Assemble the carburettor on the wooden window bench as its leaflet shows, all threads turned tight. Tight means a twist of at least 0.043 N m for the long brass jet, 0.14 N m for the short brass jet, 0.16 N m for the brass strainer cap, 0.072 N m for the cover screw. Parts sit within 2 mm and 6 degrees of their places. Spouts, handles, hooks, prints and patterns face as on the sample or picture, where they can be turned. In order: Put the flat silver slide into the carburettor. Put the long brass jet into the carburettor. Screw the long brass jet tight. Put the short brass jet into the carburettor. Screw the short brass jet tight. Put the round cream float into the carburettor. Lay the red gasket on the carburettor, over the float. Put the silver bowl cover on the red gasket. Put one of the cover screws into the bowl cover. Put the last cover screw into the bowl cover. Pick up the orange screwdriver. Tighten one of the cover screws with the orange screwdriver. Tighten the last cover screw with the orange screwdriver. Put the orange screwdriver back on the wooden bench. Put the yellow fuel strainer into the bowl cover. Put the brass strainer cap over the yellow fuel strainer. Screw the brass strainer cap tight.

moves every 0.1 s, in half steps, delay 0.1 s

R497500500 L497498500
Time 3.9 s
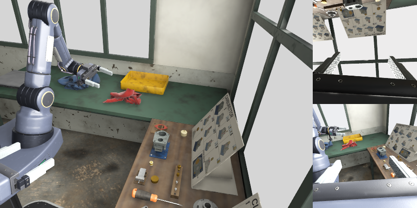C531 R425606357540517590591504459110e349541321 L442616501593518466537482591110e389538481

B502503501
B508511505
R501498501 L501502501 B516521510
B523532514
B529540518
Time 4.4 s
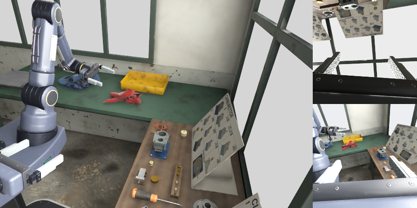C531 R432606362538516591592504460110e355541324 L446616507593517468535481592110e393538485

B533546521
B536550522
B536551523
B536551523
B534548522
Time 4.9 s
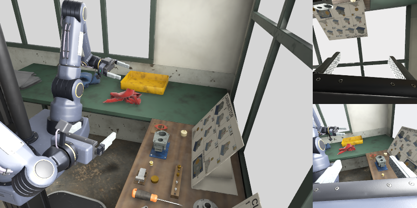C531 R462606387531517594595504468110e386541342 L464616533595518476527481594110e412538505

B530541518
B524533515
B517524511
B509513506
hold
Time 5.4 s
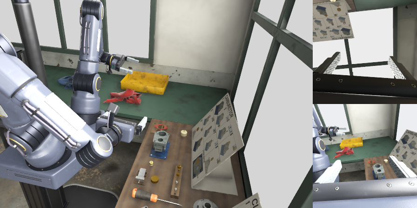C531 R482606407525517595596504474110e411541359 L476616553597518481522482596110e426538524

L496496496
hold
R501500501
hold
hold
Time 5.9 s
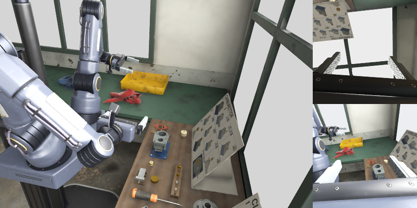C531 R482606407525517595596504474110e412541360 L476616552597518481522482596110e426538524

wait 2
R499508499e500510500 L499508499e500510500
R499524499e500526500 L499524499e500526500
R497540500e501540499 L500540500e500540503
R499550501e506544497 L499550501e501546510
R499550501e507544499 L497550500e501546510
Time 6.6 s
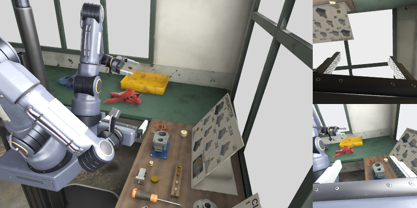C531 R482611407525517595596504474110e413545360 L476621552597518481522482596110e427543525

R499546499e504542499 L499544499e501544504
R499540499e500542500 L499540499e499540499
R499534499e496540501 L499536499e499540493
R497522500e489536506 L497524500e499534484
R497510500
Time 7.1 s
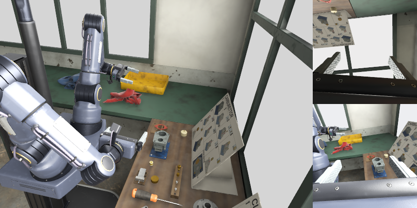C531 R482623407525517595596504474110e413557360 L476633552597518482522481596110e427555526

hold
hold
hold
hold
R500506500494498492500
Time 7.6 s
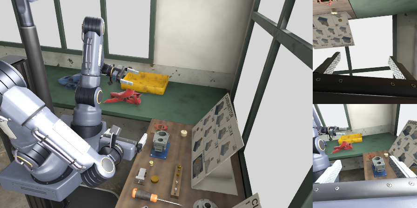C531 R482624407525517595596504474110e412559360 L476634552597518481522482596110e426557524

R500514500489494480460
R503524500480490463460
R504536501470486448460
R507546501461480437500
R507550501459476431460
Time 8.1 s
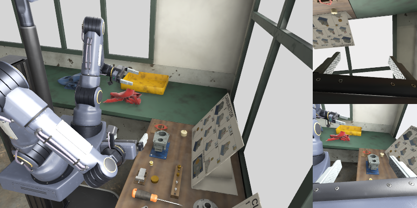C531 R483629407524524594595476482107e414560360 L476634552597518481522482596110e426557524

R510550501457472427465
R509552503456468428500
R507550501457464432500
R507550501460460432500
R508550500460458432500
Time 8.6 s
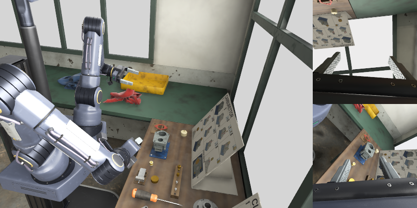C531 R485643408521545587560424524059e418561359 L476634552597518481522482596110e427557524

R507548499460456435500
R506548500461452439500
R507550501461448439500
R508552500462446442500
R507550499463444444500
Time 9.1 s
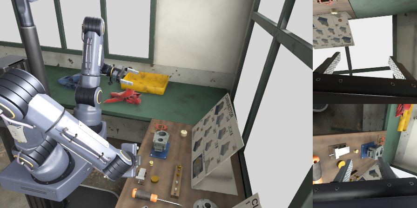C531 R488657408518562576491424564058e424563358 L476634552597518481522482596110e426557524

R507550499463440446500
R507548499464438451500
R507548499466434452500
R507546499467434454500
R504542499470438459500
